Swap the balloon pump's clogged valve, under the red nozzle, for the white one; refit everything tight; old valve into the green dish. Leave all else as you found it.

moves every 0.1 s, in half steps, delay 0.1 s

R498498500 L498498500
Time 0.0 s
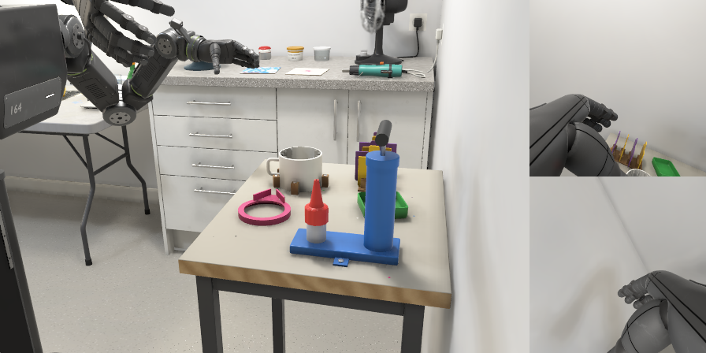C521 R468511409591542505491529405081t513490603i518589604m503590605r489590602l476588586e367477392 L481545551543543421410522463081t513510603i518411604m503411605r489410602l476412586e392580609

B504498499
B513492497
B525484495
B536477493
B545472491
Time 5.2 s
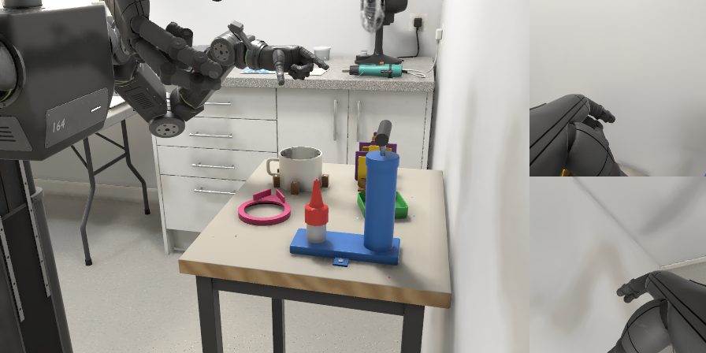C521 R491509360597526499482567428081t513489603i520589604m505590605r492534555l482533550e385490352 L518544512539543418408522468061t513511603i513411604m505464563r492466556l482467551e432580575

R483532454594516469500e475634462
R497554466592506475500e495654466
R520580486582492485500e522658474
R546604519564476495500e552648485
R573618561544458503500
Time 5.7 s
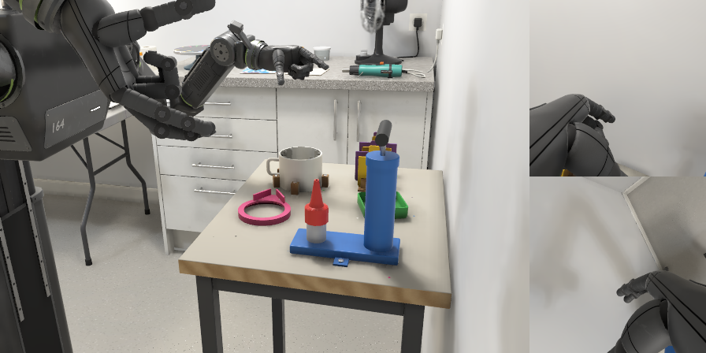C521 R490519351600505503495600493081t513489603i520589604m505590605r492534555l482533550e383526343 L518544512539543418408522468061t513511603i513411604m505464563r492466556l482467551e432579574

R594612613526442508500e620624510
R609598662512428508500e644594522
R609576708498416504500e661558533
R600554742486408500500e673526547
R580534765472402498500e681494561
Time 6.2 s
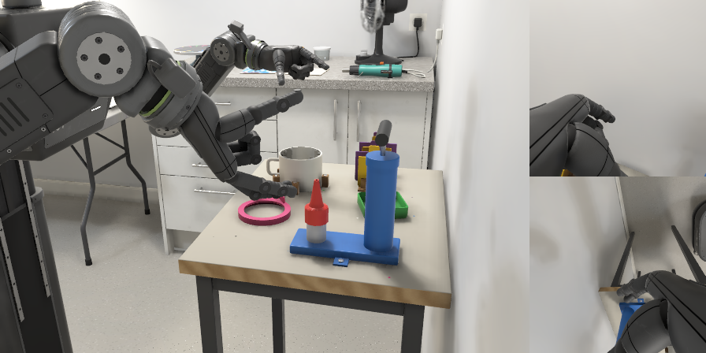C521 R511541382586507550489599504081t513489603i520589604m505590605r492534555l482533550e413545348 L518545512539543419408522468061t513511603i513411604m505464563r492466556l482467551e432580574

R554522773460398495500e679460575
R526516766448398493500e669426587
R502518742438402489500e650404598
R485524708428408487500e630384606
R477530664420414487500e604370612
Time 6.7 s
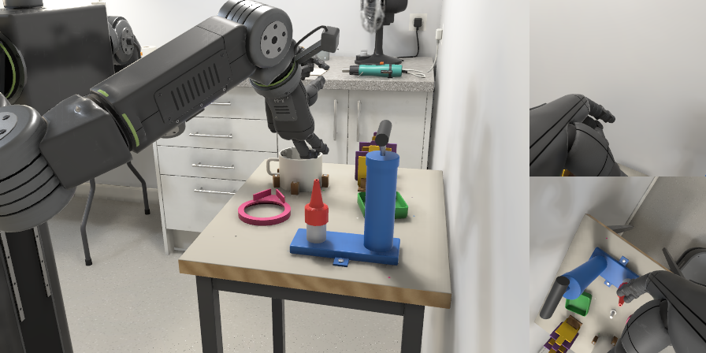C521 R519547439532531590504594467081t513489603i520589604m505590605r492534555l482533550e448531367 L518545512539543419408522468061t513511603i513411604m505464563r492466556l482467551e432579574

R478534618416424487500e578362615
R483532574414436485500e554362617
R493524534414446485500e532366616
R502512502414456485500e514378612
R510498476418466487500e500390606
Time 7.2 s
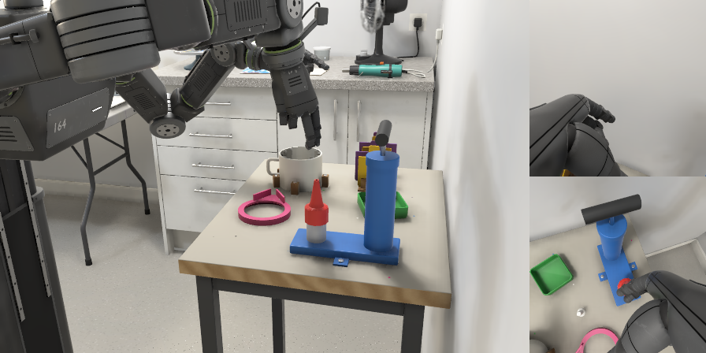C521 R514555460496579561540557429081t513489603i520589604m505590605r492534555l482533550e460502392 L518545512539543418408522468061t513511603i513411604m505464563r492466556l482467551e432580574

R515486462426474487500e490404596
R517476454434482487500e483420584
R517470454444488489500e481436572
R515468458454492491500e483452560
R511472466466496493500e487466546
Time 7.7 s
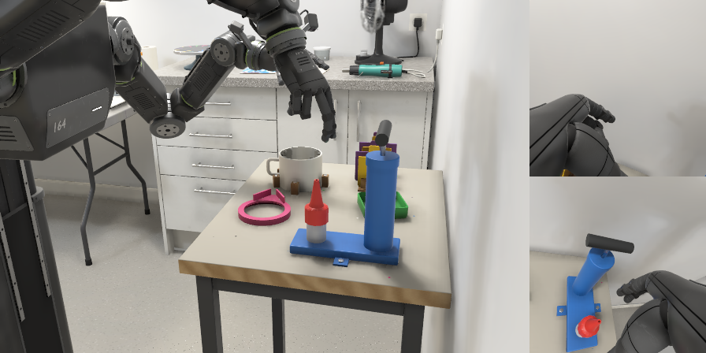C521 R518553451497598517556516419081t513489603i520589604m505590605r492534555l482533550e457487406 L518545512539543418408522468061t513511603i513411604m505464563r492466556l482467551e432580574

R508478476476498494500e491478532
Re496490518
hold
hold
hold
